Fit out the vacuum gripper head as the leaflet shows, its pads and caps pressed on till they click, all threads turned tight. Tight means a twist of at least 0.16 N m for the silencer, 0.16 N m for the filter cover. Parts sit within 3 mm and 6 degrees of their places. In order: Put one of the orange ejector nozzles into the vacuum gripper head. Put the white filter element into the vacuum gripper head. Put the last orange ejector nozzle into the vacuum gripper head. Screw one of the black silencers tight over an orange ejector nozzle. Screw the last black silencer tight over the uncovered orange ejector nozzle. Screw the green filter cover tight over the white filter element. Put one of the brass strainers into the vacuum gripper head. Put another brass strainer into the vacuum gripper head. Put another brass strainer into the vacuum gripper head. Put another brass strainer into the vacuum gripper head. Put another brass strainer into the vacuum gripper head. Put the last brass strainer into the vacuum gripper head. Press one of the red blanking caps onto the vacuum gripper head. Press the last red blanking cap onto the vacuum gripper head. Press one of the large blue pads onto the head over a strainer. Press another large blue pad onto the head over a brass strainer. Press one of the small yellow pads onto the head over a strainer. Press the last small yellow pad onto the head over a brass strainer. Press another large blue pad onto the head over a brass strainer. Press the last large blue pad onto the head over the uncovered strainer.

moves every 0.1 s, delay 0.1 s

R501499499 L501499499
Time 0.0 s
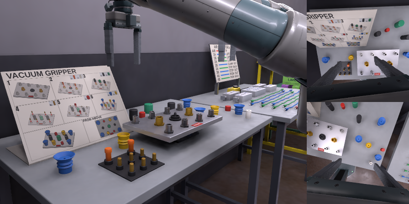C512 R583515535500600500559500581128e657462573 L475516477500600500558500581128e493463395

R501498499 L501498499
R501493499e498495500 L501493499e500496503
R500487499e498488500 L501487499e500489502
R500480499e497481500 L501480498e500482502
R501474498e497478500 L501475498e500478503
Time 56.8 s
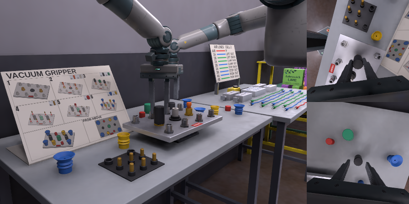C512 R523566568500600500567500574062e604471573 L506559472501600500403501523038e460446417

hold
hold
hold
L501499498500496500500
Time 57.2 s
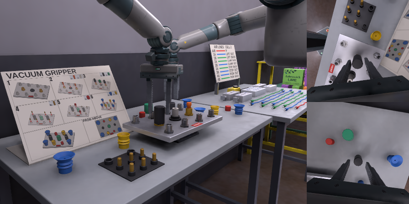C512 R523566568500600500567500574062e604471573 L506559472500600500403500523053e460446417

L501499498500478500500
L501500499500457500500
L501500499500443500500e497509496
L501500499501438500500
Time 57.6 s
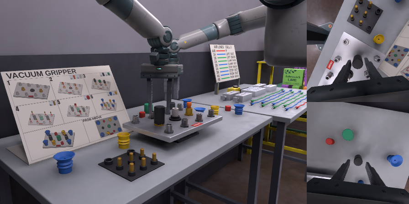C512 R524566568500600500567500574062e604471573 L506559472500600500400500508053e459448417

L500499499501437500500
L501499499500436500500e497510495
L501499499500436500500
L501499499500436500500
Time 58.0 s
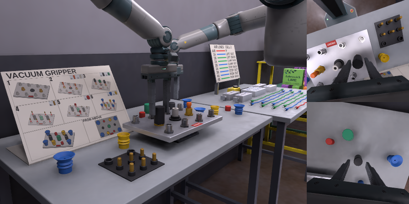C512 R523566568500600500567500574062e604471573 L506559472500600500429500430053e458451414

L501500500500437500500e499510498
L501500499500437500500
L500499499500436500500
L501499499500436500500
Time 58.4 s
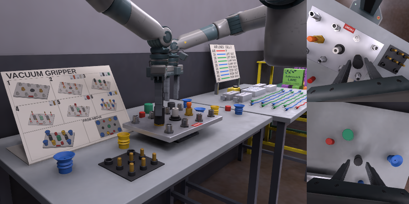C512 R523566568500600500567500574062e604471573 L506559472500600500499500400053e458454413

L501499499500436500500e500510499
L501499499500437500500
L500499499500437500500
L500500499500436500500
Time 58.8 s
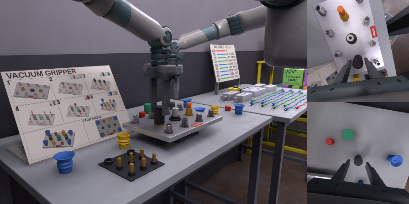C512 R523566568500600500567500574062e604471573 L506559472500600500570500429053e457458411

L501500499500436500500e499511498
L501499499500436500500
L501499500500437500500
L501500499500437500500
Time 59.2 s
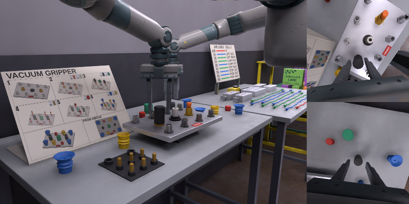C512 R523566568500600500567500574062e604471573 L506559472500600500600500500053e456462410

L501499499500437500500e500510498
L501499499500436500500
L501499499500436500500
L501500499500439500500e500510498
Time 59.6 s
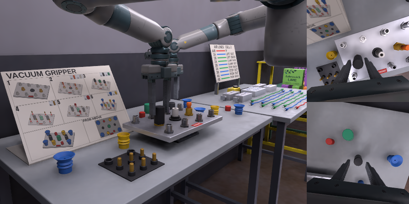C512 R523566568500600500567500574062e604471573 L506559472500600500571500570053e456466408

L500500499500456500500
L500499500500475500500
L501499500500490500500
L501499499
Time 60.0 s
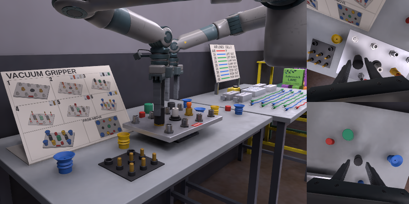C512 R523566568500600500567500574062e604471573 L506559472500600500523500597053e456468408

L501499499
L501499499500500500460
L501499499500500500460
L501499499500500500460
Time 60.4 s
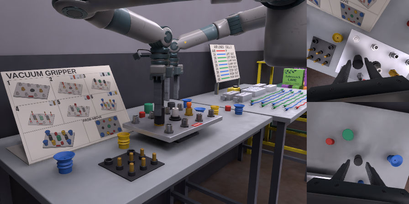C512 R523566568500600500567500574062e604471573 L506559472500600500517500598051e456468408

L501499499500500500490
L501499499500500500490
L501499499500500500490
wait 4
L501499499500522500500
L501499499500544500500
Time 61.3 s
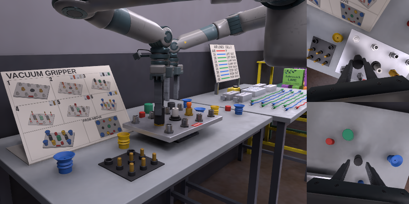C512 R523566568500600500567500574062e604471573 L506559472500600500519500598038e456468408

L501499499500560500500e500491503
L501499499500564500500
L501499499500564500500e501489505
L501499499500564500500
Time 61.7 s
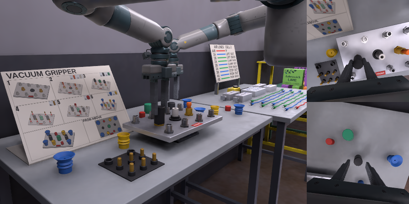C512 R523566568500600500567500574062e604471573 L506559472500600500578500562038e456466409

L500499499500564500500e501488505
L500499499500565500500
L500499499500565500500
L500499499500565500500e501489504
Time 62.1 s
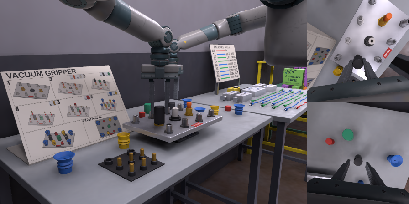C512 R524566568500600500567500574062e604471573 L506559472500600500600500498037e457462410

L500499499500564500500
L500499499500564500500
L500499499500564500500e502489505
L500499499500565500500
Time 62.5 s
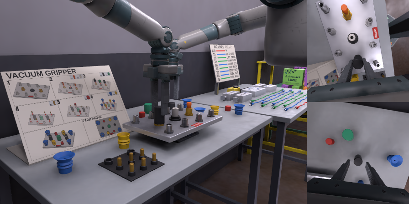C512 R524566568500600500567500574062e604471573 L506559472500600500561500421037e457458411

L500499499500565500500
L500499499500565500500
L500499499500564500500e504489508
L500499499500564500500
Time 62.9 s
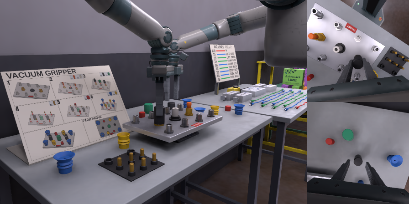C512 R524566568500600500567500574062e604471573 L506559472500600501485501401037e458455413

L500499499500564500500
L500499499500565500500
L500499499500565500500e503490506
L500499500500565501500
